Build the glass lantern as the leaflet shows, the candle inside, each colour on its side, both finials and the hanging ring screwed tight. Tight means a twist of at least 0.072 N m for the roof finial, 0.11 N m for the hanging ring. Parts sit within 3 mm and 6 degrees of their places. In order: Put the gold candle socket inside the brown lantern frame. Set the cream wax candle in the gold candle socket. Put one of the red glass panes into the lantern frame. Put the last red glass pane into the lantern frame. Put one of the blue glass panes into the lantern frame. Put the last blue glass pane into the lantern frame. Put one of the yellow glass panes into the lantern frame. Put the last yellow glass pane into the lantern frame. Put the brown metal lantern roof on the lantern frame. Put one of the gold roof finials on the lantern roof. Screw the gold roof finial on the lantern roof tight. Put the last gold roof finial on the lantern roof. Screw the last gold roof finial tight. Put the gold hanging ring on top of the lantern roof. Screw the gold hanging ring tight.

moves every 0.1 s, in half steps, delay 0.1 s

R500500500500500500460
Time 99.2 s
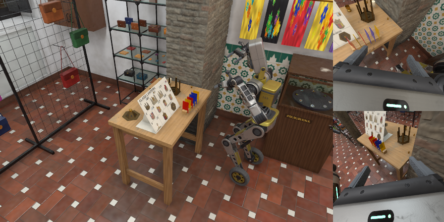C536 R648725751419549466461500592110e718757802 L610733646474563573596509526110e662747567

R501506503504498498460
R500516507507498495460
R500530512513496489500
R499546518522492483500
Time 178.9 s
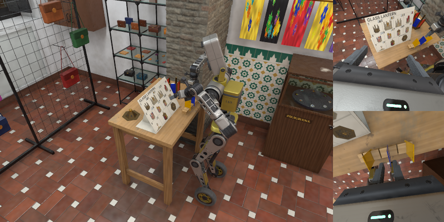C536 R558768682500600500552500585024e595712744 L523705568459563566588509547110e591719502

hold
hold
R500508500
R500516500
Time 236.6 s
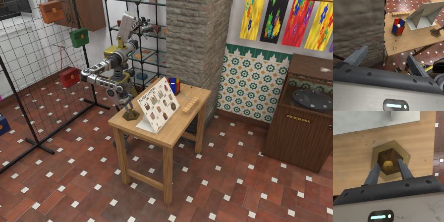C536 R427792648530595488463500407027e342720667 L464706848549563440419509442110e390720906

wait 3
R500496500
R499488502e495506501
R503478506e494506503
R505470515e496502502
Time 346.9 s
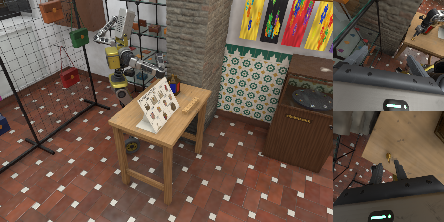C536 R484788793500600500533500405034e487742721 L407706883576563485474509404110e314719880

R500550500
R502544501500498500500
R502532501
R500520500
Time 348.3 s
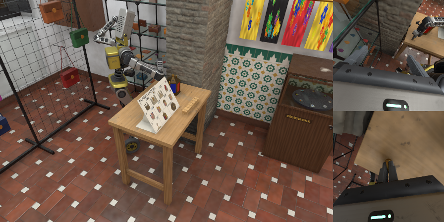C536 R484801793500600500533501406005e485747720 L407706883576563485474509404110e314719880

R500478500
R500472500
R500468500498496499500
R501466498498492499500
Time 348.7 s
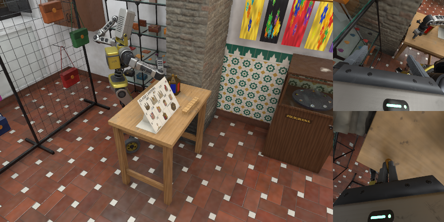C536 R484797793500600501533501406005e485746720 L407706883576563485474509404110e314719880

R507460488500490500500
R517456475499486502500
R527450458499480502500
R535442444500476500500
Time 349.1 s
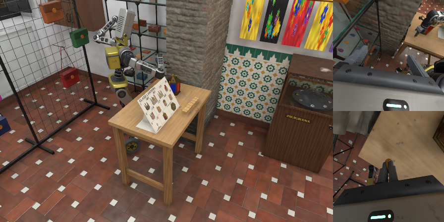C536 R486788790500600500541500409005e486741718 L407706883576563485474509404110e314719880

R543438435500474500500
R546436429500472500500
R547436428500472500500
R547434428500472500500
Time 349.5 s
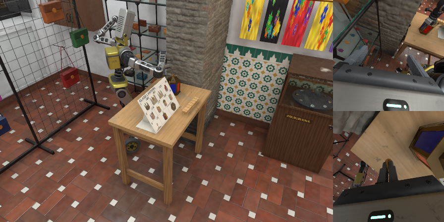C536 R495775776500600500558500419005e483733706 L407706883576563485474509404110e314719880

R546434429500472500500
R544436428498472499500
R545436427497472501500e482464471
R547436428499472502500e483458474
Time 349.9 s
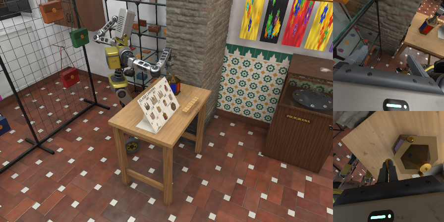C536 R507759758500600500576500435005e477723694 L407706883576563485474509404110e314720880

R543442435500474500500e485468478
R538454443499476497500e486476485
R525478461498484499500e488482489
R514498480500492500500e492492491
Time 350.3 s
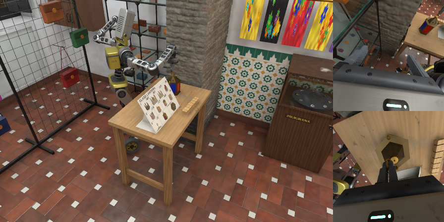C536 R516747745500600500587500450005e474717691 L407705883576563485474509404110e314719880

R506510494e494498494
R501514498
hold
R500502500
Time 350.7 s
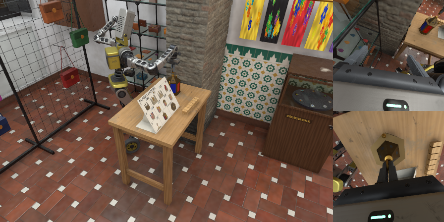C536 R517749743500600500588500452005e474717690 L407706883576563485474509404110e314720880

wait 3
R500502500
R500506500
R500508500
R500510500
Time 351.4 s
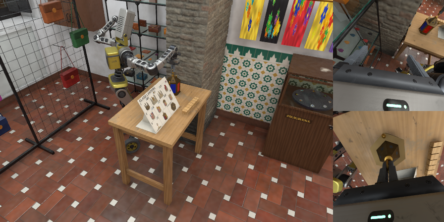C536 R517750743500600500588500452005e473718690 L407706883576563485474509404110e314720880

R500512500
R500512500
R500510500
R500508500
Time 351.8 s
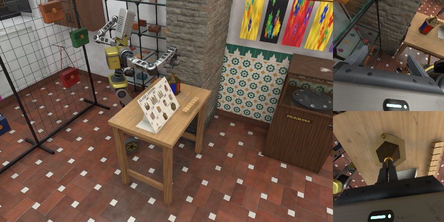C536 R517753743500600500588500452005e473718689 L407706883576563485474509404110e314720880

R500506500
hold
R500500500
hold
hold
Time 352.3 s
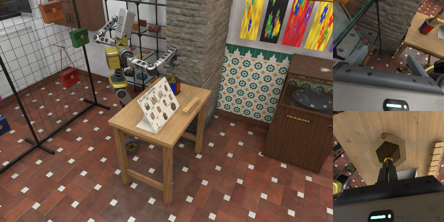C536 R517753743500600500588500452005e473718689 L407706883576563485474509404110e314720880

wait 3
R500500500500542500500
R500500500500584500500
R500500500500596500500
R500500500500598500500
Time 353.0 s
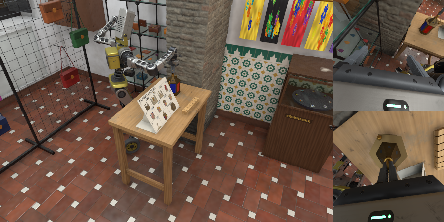C536 R517753743500600500569500427005e473718689 L407706883576563485474509404110e314720880

R500500500500598500500
R500500500500598500500
R500500500500600500500
R500500500500600500500e499494502
